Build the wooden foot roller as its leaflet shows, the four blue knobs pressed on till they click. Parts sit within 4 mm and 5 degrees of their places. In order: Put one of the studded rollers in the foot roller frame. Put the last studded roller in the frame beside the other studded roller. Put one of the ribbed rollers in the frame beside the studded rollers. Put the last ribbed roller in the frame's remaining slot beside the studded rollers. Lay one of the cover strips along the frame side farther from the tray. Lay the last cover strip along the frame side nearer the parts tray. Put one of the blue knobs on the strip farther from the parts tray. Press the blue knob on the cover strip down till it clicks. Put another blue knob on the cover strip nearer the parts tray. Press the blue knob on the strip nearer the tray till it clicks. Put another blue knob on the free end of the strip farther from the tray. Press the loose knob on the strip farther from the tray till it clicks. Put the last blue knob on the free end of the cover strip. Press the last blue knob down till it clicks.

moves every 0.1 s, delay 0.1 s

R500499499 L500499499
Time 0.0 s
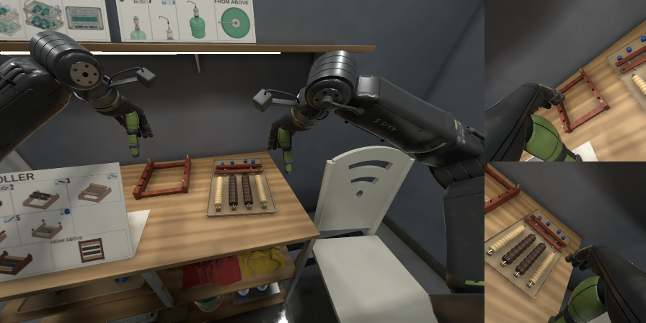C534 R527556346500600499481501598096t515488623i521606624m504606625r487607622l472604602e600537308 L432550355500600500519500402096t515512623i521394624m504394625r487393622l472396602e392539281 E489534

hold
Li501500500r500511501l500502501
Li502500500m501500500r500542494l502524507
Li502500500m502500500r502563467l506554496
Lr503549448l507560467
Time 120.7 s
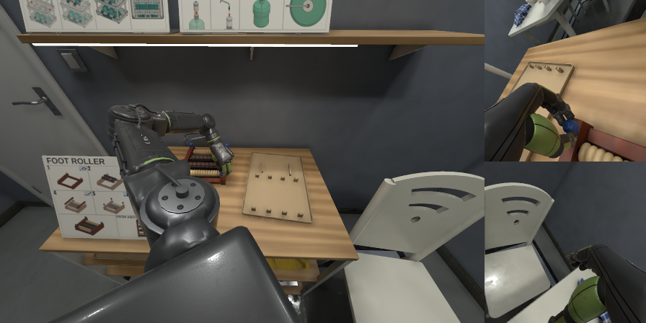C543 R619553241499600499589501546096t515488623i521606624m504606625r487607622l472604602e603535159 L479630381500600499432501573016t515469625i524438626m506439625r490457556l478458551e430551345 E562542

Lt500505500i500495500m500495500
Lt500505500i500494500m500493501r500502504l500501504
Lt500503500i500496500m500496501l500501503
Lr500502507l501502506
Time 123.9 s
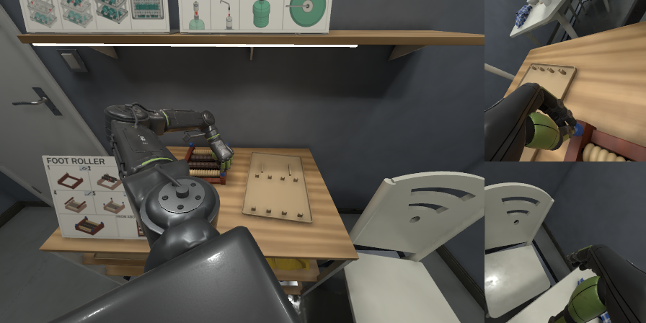C542 R619553241499600499589501546096t515488623i521606624m504606625r487607622l472604602e603535160 L479626382500600500432500573000t515458624i523450625m506452625r490459562l479460556e429550345 E562542

L500496500t500493498i499502499m500503499
L500485499t500498499i500498500m500498500r499500500
L499472498t500512501i502485502m501485501r500500502l500500502
L486468498t500525501i502477501m501476501r500499503
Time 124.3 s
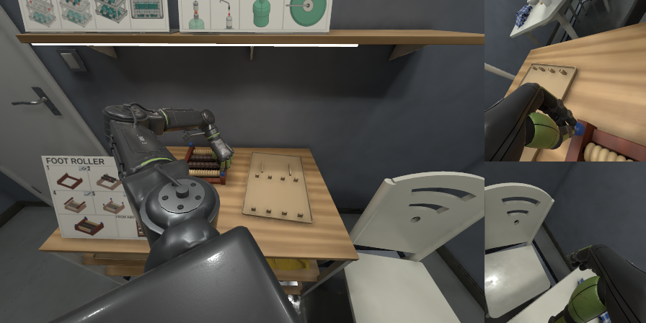C543 R619553241499600499589501546096t515488623i521606624m504606625r487607622l472604602e603535159 L479622381500600500432500573000t515458624i524447625m506450625r490459562l479460556e427549342 E562542

L468471498t500526500i500482500m500475500r500500502
L463479499i498485499m499483499r500500502l500500502
L470486499
L483492499500500500500
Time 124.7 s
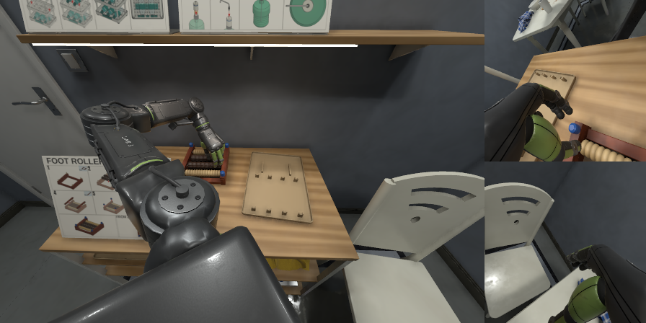C543 R619553241499600499589501546096t515488623i521606624m504606625r487607622l472604602e604535159 L467612381501600500432500573047t515485624i524423626m506422626r490459565l478460559e421547337 E562542

Lr500501501l501501501
hold
hold
hold
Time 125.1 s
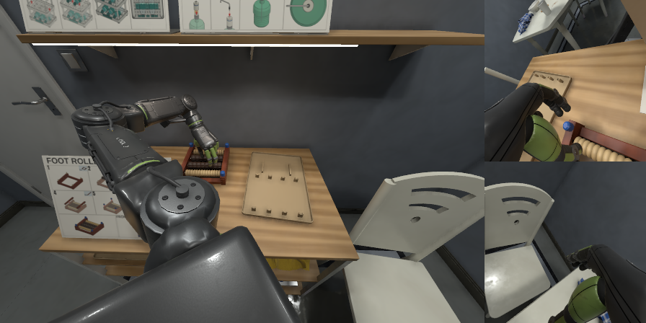C543 R619553240499600499589501546096t515488623i521606624m504606625r487607622l472604602e603535159 L464610381501600500431500573051t515486624i523421626m506420625r490460566l479461560e421547336 E562542

hold
hold
hold
hold
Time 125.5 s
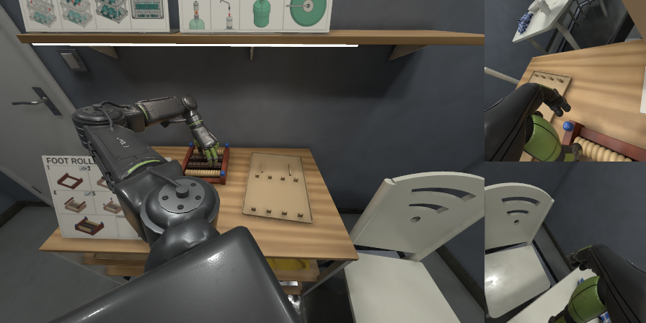C543 R619553240499600499589501546096t515488623i521606624m504606625r487607622l472604602e603535159 L464611381501600500431500573051t515486624i523421626m506420625r490460566l479461560e421547336 E562542

hold
hold
hold
hold
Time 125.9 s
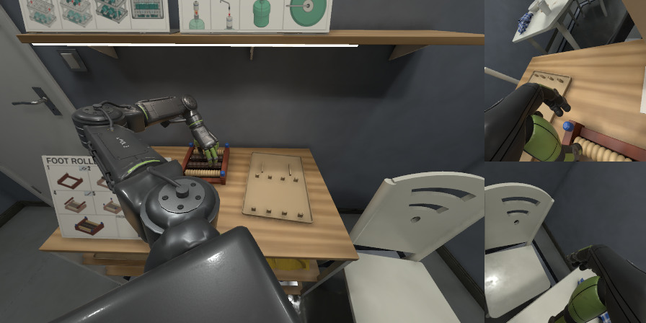C543 R619553240499600499589501546096t515488623i521606624m504606625r487607622l472604602e603535159 L464611381501600500431500573051t515486624i523421626m506420625r490460566l479461560e421547336 E562542

done
